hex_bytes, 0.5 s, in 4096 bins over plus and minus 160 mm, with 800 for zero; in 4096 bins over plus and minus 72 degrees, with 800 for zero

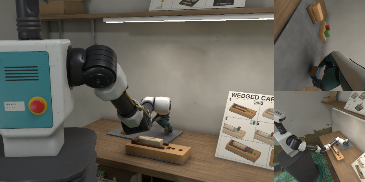R 147 529 1562, 53 77 34, -54 0 84, 16, tips 15 24 124, 15 66 125, 7 44 69, -10 40 61, -21 40 55. Base. Camera 1374, 0 21 98, 100 2 0

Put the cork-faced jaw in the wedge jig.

7617F8744800800800FD88008008008008008008028027CA80280B7E27F58077E1800800800
